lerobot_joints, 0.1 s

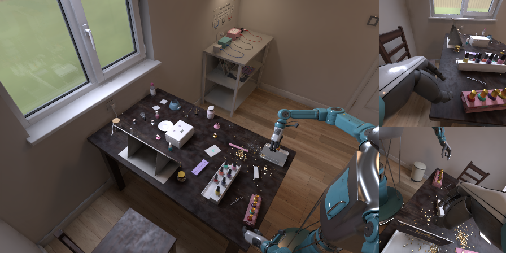R joints 51 60 -55 85 110 -72 -60, 434 -301 924, -19 10 -98, 27 96 4, 30, tips 15 24 124, 21 69 126, 4 70 125. L joints 6 65 -32 114 36 -23 78, 440 255 892, 16 -65 -74, -97 -24 0, 21, tips 15 -21 124, 15 -73 126, 7 -43 74. Torso joints 355. Base. Camera 522 787 2058, 31 -64 -71, -90 -44 0
{"right_j1.pos": 51.5, "right_j2.pos": 59.9, "right_j3.pos": -55.2, "right_j4.pos": 84.6, "right_j5.pos": 110.3, "right_j6.pos": -71.9, "right_j7.pos": -59.7, "right_grip.pos": 31, "right_thumb_x.pos": 15.2, "right_thumb_y.pos": 24.2, "right_thumb_z.pos": 124.1, "right_index_x.pos": 20.9, "right_index_y.pos": 69.1, "right_index_z.pos": 125.7, "right_middle_x.pos": 3.8, "right_middle_y.pos": 69.5, "right_middle_z.pos": 125.3, "left_j1.pos": 5.9, "left_j2.pos": 65.0, "left_j3.pos": -31.9, "left_j4.pos": 114.1, "left_j5.pos": 35.9, "left_j6.pos": -22.6, "left_j7.pos": 77.6, "left_grip.pos": 22, "left_thumb_x.pos": 15.0, "left_thumb_y.pos": -21.3, "left_thumb_z.pos": 124.3, "left_index_x.pos": 15.2, "left_index_y.pos": -72.6, "left_index_z.pos": 125.7, "left_middle_x.pos": 6.6, "left_middle_y.pos": -43.0, "left_middle_z.pos": 73.9, "t1.pos": 355.4, "forward.pos": 0.0, "left.pos": 0.0, "turn_left.pos": 0.0}

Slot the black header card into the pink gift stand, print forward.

{"right_j1.pos": 51.9, "right_j2.pos": 59.2, "right_j3.pos": -55.6, "right_j4.pos": 79.1, "right_j5.pos": 109.1, "right_j6.pos": -78.0, "right_j7.pos": -70.9, "right_grip.pos": 31, "right_thumb_x.pos": 15.4, "right_thumb_y.pos": 24.0, "right_thumb_z.pos": 124.2, "right_index_x.pos": 21.7, "right_index_y.pos": 69.1, "right_index_z.pos": 125.0, "right_middle_x.pos": 3.8, "right_middle_y.pos": 69.5, "right_middle_z.pos": 125.3, "left_j1.pos": 5.9, "left_j2.pos": 65.0, "left_j3.pos": -31.9, "left_j4.pos": 114.1, "left_j5.pos": 35.9, "left_j6.pos": -22.6, "left_j7.pos": 77.6, "left_grip.pos": 23, "left_thumb_x.pos": 15.1, "left_thumb_y.pos": -21.2, "left_thumb_z.pos": 124.3, "left_index_x.pos": 15.2, "left_index_y.pos": -71.6, "left_index_z.pos": 125.7, "left_middle_x.pos": 6.6, "left_middle_y.pos": -42.8, "left_middle_z.pos": 73.4, "t1.pos": 355.4, "forward.pos": 0.0, "left.pos": 0.0, "turn_left.pos": 0.0}
